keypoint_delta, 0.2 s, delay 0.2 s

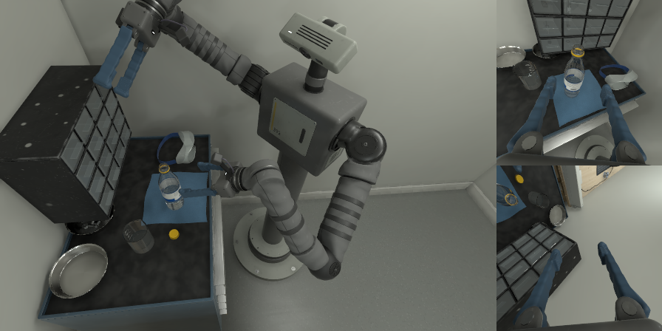R -275 321 480, -42 61 -67, 7 -71 -70, 79. L -133 621 452, -81 49 32, 37 -1 93, 95. Camera 799, 4 77 64, 100 -5 0

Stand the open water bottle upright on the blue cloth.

done
